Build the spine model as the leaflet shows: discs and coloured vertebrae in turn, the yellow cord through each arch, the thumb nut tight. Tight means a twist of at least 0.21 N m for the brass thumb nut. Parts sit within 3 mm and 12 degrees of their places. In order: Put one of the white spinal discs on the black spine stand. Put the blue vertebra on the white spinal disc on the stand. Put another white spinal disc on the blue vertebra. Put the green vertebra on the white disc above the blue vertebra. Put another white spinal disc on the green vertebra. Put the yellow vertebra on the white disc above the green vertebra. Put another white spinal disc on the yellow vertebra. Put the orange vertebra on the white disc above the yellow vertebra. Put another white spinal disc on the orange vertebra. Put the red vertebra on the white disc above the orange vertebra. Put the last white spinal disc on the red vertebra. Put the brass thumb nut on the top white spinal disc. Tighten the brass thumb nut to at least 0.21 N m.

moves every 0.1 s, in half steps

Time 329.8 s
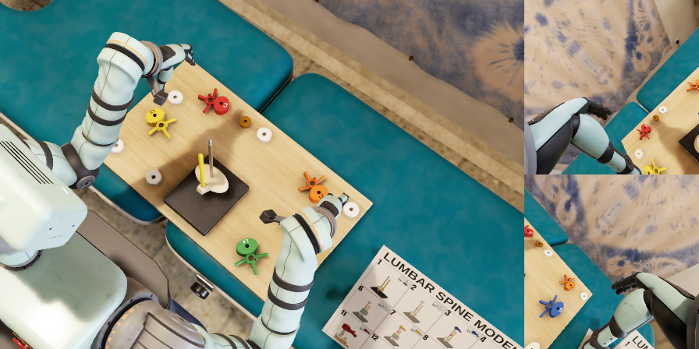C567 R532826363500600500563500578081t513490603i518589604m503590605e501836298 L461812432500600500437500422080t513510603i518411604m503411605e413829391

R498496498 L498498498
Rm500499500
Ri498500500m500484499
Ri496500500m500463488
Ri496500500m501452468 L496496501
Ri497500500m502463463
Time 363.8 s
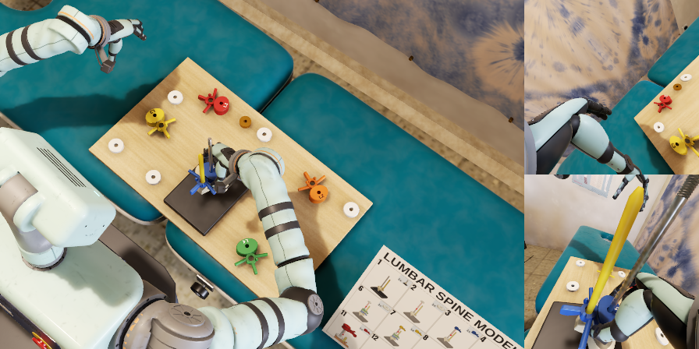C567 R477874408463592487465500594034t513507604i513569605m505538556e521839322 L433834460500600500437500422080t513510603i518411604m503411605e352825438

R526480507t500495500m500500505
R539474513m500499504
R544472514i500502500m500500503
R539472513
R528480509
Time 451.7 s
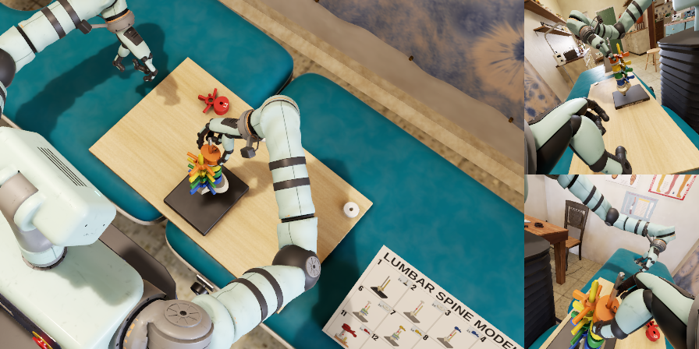C567 R478848408469588464425500566028t512512605i512567605m505538552e519829339 L434862461482590461410501543030t513490591i513431591m505464563e367824442

Rt500497500i500502500
Ri500502500
Ri500502500
R500496498t500497500i500503500m500499503
R505492505t500496500i500504500m500499506
R513486514m500499507
R523476524m500499506
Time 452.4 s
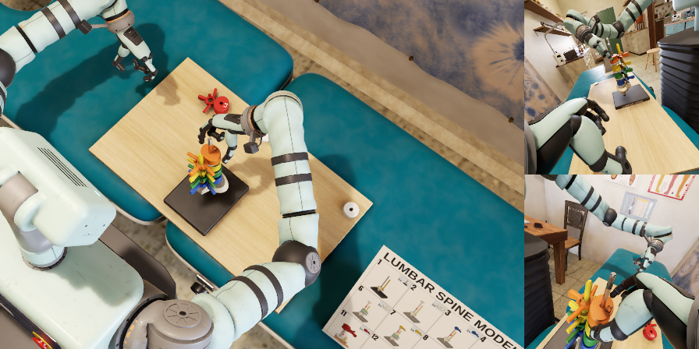C567 R481847410469588464425500566035t512506605i512572605m505536559e519827341 L434862461482590461410501543030t513490591i513431591m505464563e367824442

R531470533m500500504
R531472531m500500503
R523476524
R513484512
hold
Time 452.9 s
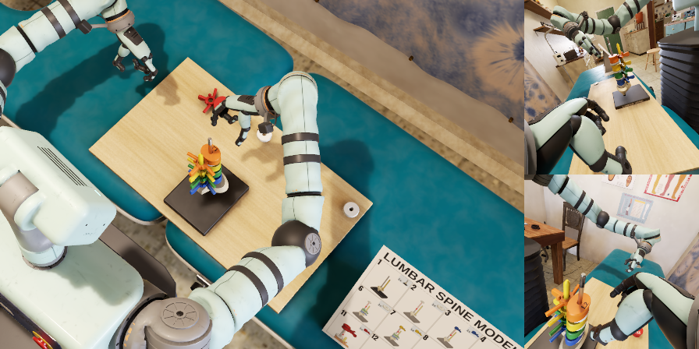C567 R487841417469588464425500566036t512505605i512572605m505536562e518819348 L434862461482590461410501543030t513490591i513431591m505464563e367824442

L499496496
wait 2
Rt500499500i500503500
Rt500494500i500508500
Rt500488499i500513499
Rt501486498i501513498
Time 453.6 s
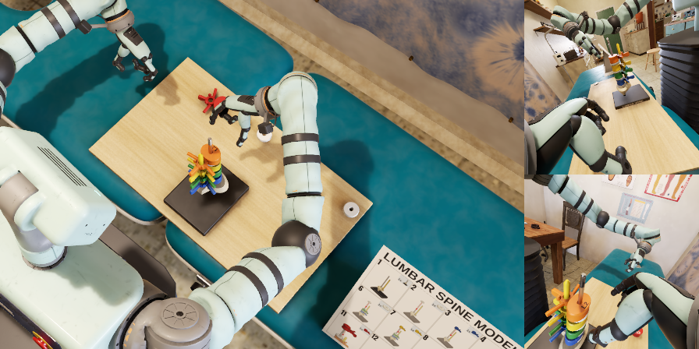C567 R486841417469588464425500566045t512501605i512580605m505536562e519819348 L434862461482590461410501543030t513490591i513431591m505464563e367824442

Rt501489498i501509498
hold
Rt500497500i500502500
hold
hold
